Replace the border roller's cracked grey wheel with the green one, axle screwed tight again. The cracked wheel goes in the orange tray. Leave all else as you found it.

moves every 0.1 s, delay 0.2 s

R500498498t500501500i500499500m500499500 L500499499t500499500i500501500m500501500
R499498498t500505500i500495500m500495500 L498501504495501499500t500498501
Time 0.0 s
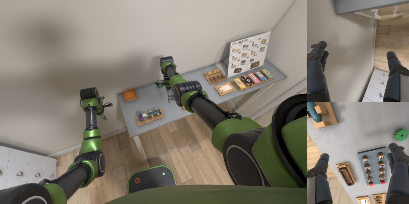C559 R523706394500600500478500597126t500425646i512574647m488574647e536619331 L413705360489588547520548414126t500575645i512426647m488426647e436652264

R497499498501501500500 L494502513488502498500t500490503i500507502m500507502
R495499498t500502500i500499500m500499500 L490503521482503497500t500496500i500504500m500504500
R494500498501502500500t500508502i500494501m500494501 L488504526478504497500t500493502i500506502m500506502
R493499499501502500500t500503500i500497500m500497500 L487503524478505497500t500503498i500500499m500500499
R483499496501506501500t500503499i500496499m500496499 L480500512482511499500t500499499i500503499m500503499
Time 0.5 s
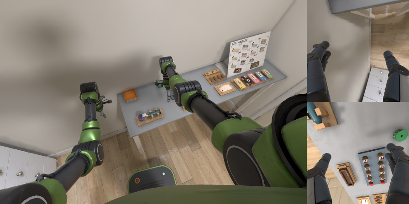C559 R522706394500600501478499598123t500430646i512570647m488570647e535619332 L411707365492594535519535408120t500569647i512431648m488431648e433647274

R470498492502509501500t500504499i500495499m500495499 L471497495489520502500t500496498i500505499m500505499
R454497485502514501500i500500499m500500499 L459496476493530504500t500495500i500499500m500499500
R440495479502517501500t500510502i500493502m500493502 L450494461494538505500t500490502i500507502m500507502
R430494471501520501500t500505500i500494500m500494500 L446493444491541505500t500496500i500506500m500506500
R424494465499520501500t500510499i500488500m500488500 L447492430488540503500t500491499i500509499m500509499
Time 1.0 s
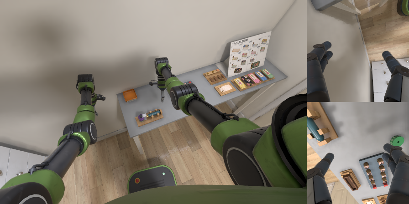C559 R511706391500600503490497599109t500437646i512563647m488563647e532621328 L400707364497599516494516401113t500564646i512434647m488434647e427635290

R424494457498519501500t500508499i500491499m500491499 L452491421488538502500t500493498i500507498m500507498
R425493452497519500500t500510499i500490499m500490499 L457491418489537500500t500491499i500509499m500509499
R428493447497519500500t500511500i500489500m500489500 L461492420492538500500t500489500i500511500m500511500
R430493445498519501500t500512500i500488500m500488500 L463493424496540501500t500496500i500503500m500503500
R433494442499519501500t500512500i500488500m500488500 L466494427498541501500t500487499i500510500m500510500
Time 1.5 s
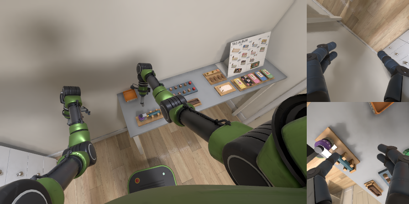C559 R480704376501600501518499598081t500451646i512549646m488549646e522629318 L380704336501600503441503419087t500552645i512448646m488448646e426647272

R435494441500519501500t500512500i500488500m500488500 L470495428499542502500t500495500i500506500m500506500
R438494438500519501500t500512500i500488500m500488500 L474495429500542502500t500488500i500512500m500512500
R441494435500519501500t500505499i500496500m500496500 L479495430500541502500t500495500i500511500m500511500
R445494431500516501500t500513497i500490498m500490498 L484494430500535501500t500495500i500505500m500505500
R449495429500511501500t500501500i500499500m500499500 L488494431500528501500t500497500i500505500m500505500
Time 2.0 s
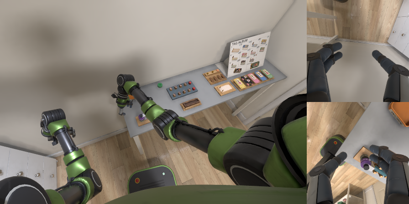C559 R452701353501600501544499590046t500469646i512532647m488532647e515637303 L366702306501600500406501467062t500539646i512460647m488460647e434656246

R455495430t500510498i500492499m500492499 L493494435500519501500t500492499i500504499m500504499
R462495433499500501500t500497501i500500501m500500501 L498495440t500498500i500502500m500502500
R470495442499496501500 L502496449500502501500i500501500m500501500
R477496451499493501500 L503496458499496501500
R484498464500493501500t500498501 L504497470499495501500
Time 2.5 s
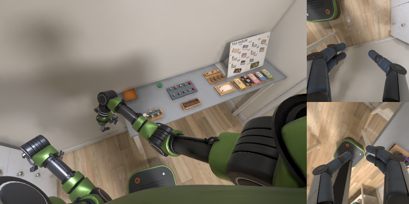C559 R432699325501600501554499584034t500475644i512526646m488526646e511643289 L362700280501600501400501499049t500532645i512467646m488467646e447657230

R490498476500494501500 L503498480499495500500t500501500
R495499487 L502499489
R499499494 L502499495500498500500
hold
hold
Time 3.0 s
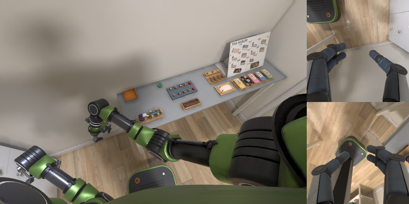C559 R426699313500600500548500588038t500472646i512527647m488527647e508643284 L363699270501600500400501493051t500534645i512467646m488467646e453657227

hold
L501499499
R501499499
R502498499 L502498498
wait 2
R502499499
L501499499
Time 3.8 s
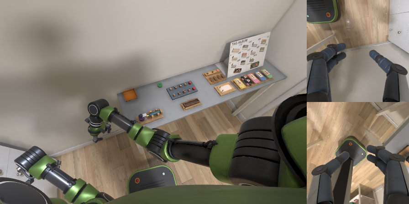C559 R426698312500600500547500588038t500472646i512527647m488527647e509644283 L363699269500600500400500492051t500534645i512467646m488467646e454657227

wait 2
B501498500
B504490500
B508478501
B513466502
B517457502
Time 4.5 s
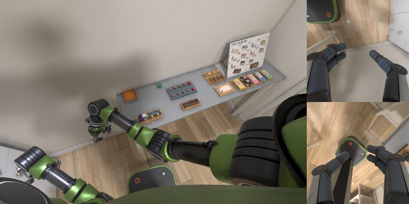C559 R427698313500600500547499588038t500472646i512527647m488527647e510644284 L364700270501600500400501492051t500534645i512467646m488467646e455657227

B521449502
B523443502
B524440502
B523440502
B522442502
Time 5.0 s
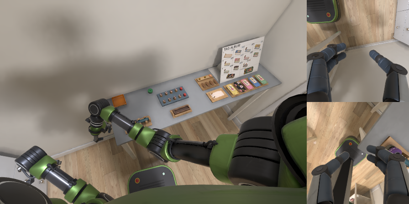C559 R426698312500600500547500588038t500472646i512527647m488527647e506644281 L363699269500600500400500492051t500534645i512467646m488467646e451657224

B521447502
B518455502
B514464502
B510475501
B505487500
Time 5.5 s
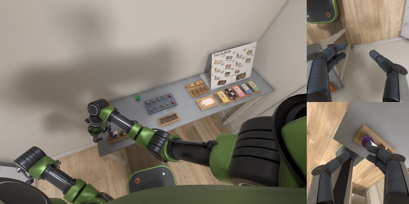C559 R425698312500600500547500588038t500472646i512527647m488527647e505644281 L362699268500600500400500492051t500534645i512467646m488467646e451657225

hold
hold
hold
hold
hold
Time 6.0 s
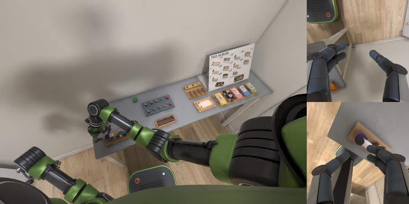C559 R426698312500600500547500588038t500472646i512527647m488527647e509644283 L363699269500600500400500492051t500534645i512467646m488467646e455657227

hold
hold
hold
hold
R501500499 L500500499
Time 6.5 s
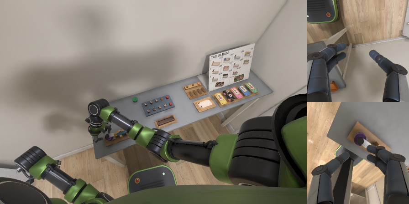C559 R426698312500600500547500588038t500472646i512527647m488527647e508644283 L363699269500600500400500492051t500534645i512467646m488467646e454657226

R502504499e500505501 L501504499e500505500
R502511500e500511501 L502510500e500511500
R502515500e499516500 L502514500e500516500
R501512500e499513501 L502512500e499514500
hold
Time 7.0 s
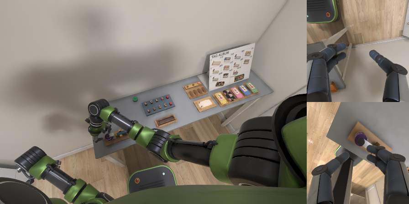C559 R426699312500600500547500588038t500472646i512527647m488527647e509643283 L363699269500600500400500492051t500534645i512467646m488467646e454656227

hold
hold
hold
R502500499
hold
R501500500500498500500t500501500i500499500m500499500
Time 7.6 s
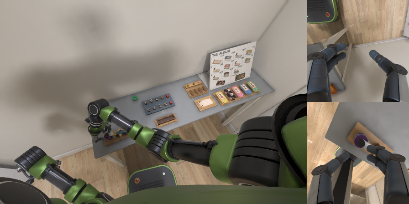C559 R426698312500600500547500588038t500472646i512527647m488527647e509644283 L363699269500600500400500492051t500534645i512467646m488467646e454657227

R501504502500489500500
R500509504500479500500
R500513506500470500500t500504499i500497499m500497499
R500516506500465500500t500501500i500499500m500499500
R500516505500462500500t500504499i500497499m500497499
R500517502500462500500t500499500i500500501m500500501 L501499499
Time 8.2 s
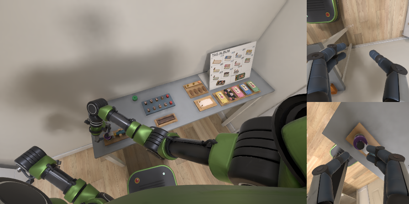C559 R426701314500600500530500595036t500473645i512526646m488526646e505641286 L363699269500600500400500492051t500534645i512467646m488467646e454657227

R501515500500469500500
R501513499500478500500
R502508499500487500500
R501504499
hold
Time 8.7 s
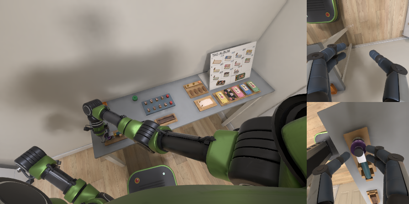C559 R426708315500600500482500598034t500474645i512525647m488525647e496632290 L363699269500600500400500492051t500534645i512467646m488467646e454657227

R501500499500500500500
hold
hold
Rt500507500i500491499m500491499
Rt500511500i500487499m500487499
R501500499t500511501i500487500m500487500
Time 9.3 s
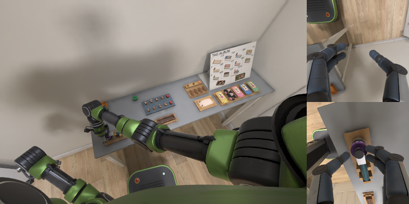C559 R426709315500600500477500597034t500474645i512525647m488525647e494631290 L363699269500600500400500492051t500534645i512467646m488467646e454657227

Rt500502500i500498500m500498500
Rt500508496i500494497m500494497
Rt500518490i500487493m500486493
Rt500523487i500482491m500481491
R501498499500499500500t500521489
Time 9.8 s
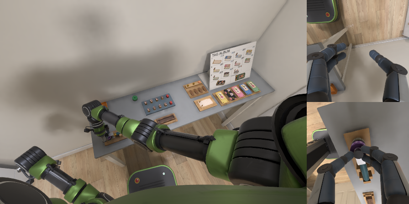C559 R426710315500600500477500597013t500484644i512514646m488515646e494631290 L363699269500600500400500492051t500534645i512467646m488467646e454657227

R501498499500497500500t500521490i500481492m500481492
R502498499500495500500
R502499499500490500500
R502499499500484500500
R502499499500477500500
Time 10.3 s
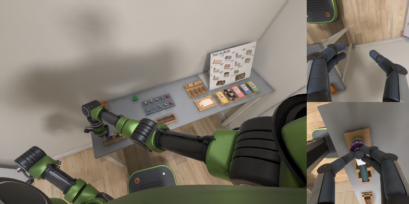C559 R426710315500600500474500596011t500486643i512514645m488514645e494630290 L363699269500600500400500492051t500534645i512467646m488467646e454657226

R502498499500472500500
R502498499500468500500
R502498499500467500500
R502498499500471500500
R502498499500477500500
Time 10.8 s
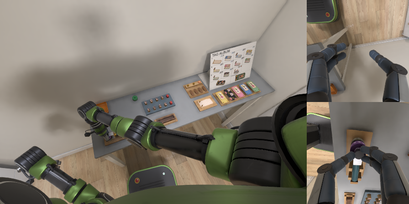C559 R426710315500600500442500581011t500486643i512513645m488514646e489625291 L363699269500600500400500492051t500534645i512467646m488467646e454657227

R502499499500486500500
hold
hold
hold
hold
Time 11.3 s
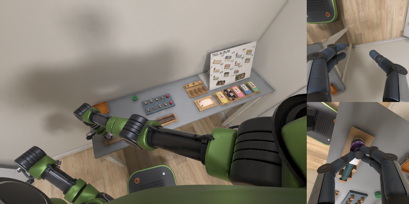C559 R426710315500600500423500564011t500486643i512513645m488514646e485621291 L363699269500600500400500492051t500534645i512467646m488467646e454657227

Rt500511496i500490496m500490496
R501498499500501500500t500499500i500499500m500499500
Rt500499500i500501500m500501500
Rt500498500i500503500m500503500
R501496499t500498500i500504500m500504500
R500494500
